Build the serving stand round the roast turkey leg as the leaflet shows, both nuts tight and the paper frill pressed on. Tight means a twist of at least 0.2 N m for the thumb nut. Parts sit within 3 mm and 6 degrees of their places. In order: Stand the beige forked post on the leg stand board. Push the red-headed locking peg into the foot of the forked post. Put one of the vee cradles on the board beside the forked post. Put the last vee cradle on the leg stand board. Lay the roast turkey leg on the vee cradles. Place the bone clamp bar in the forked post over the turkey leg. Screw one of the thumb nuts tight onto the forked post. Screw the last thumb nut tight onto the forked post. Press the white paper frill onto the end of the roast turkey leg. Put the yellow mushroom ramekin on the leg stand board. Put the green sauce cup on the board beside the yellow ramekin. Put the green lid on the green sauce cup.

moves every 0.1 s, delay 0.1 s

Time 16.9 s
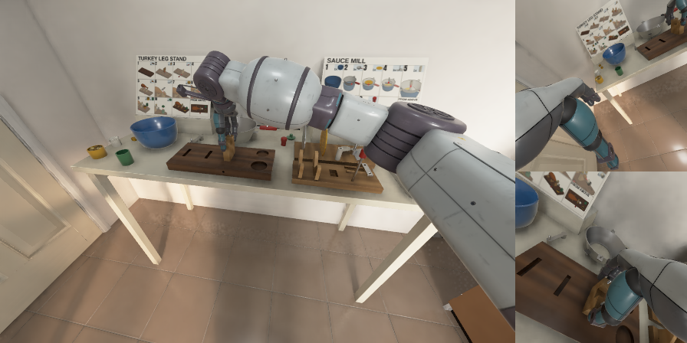C537 R469571396498600494516506599071t522510653i534601655m509602654e571535326 L326537301500600500500500400119t521514652i530370654m506370654e330569205 E500536

Rt499493500i500509500m500508500
Rt499497500m500506500
R500499500
R500492500
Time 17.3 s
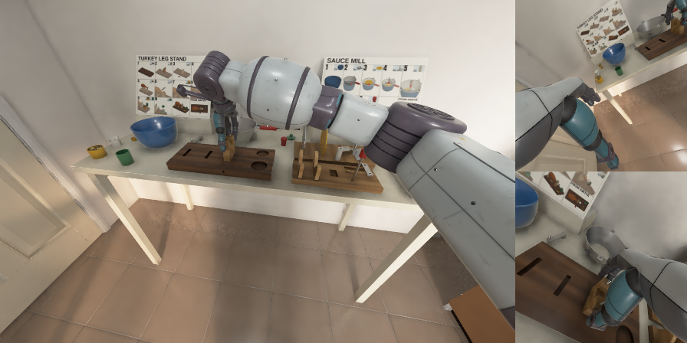C537 R469571396498600494516506599086t522504653i534610655m509610654e571535326 L326537301500600500500500400119t521514652i530370654m506370654e330569205 E500536

R504484499500501500500t500501500i500499500m500498500
R521478493500504500500t500505500i500495500m500494500
R541479486501507501500t500508500i500492500m500491500e537491492
R558483480502509502500t500510500i500490500m500490500e553494487
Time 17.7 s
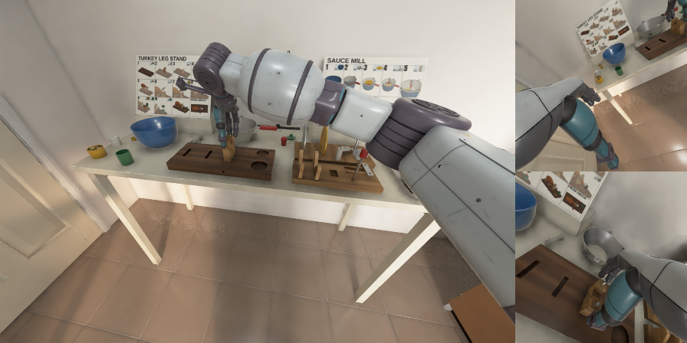C537 R472566395498600494518506598083t522506653i534609655m509608654e573532326 L326537301500600500500500400119t521514652i530370654m506370654e330569205 E500536

R566488478502510502500t500511500i500489500m500490500e558497483
R569490477501511502500t500510500i500489500m500490500e560501479
R569490477501511501500t500509500i500489500m500489500e558501476
R568490476501511501500t500509500i500494500m500495500e557501473
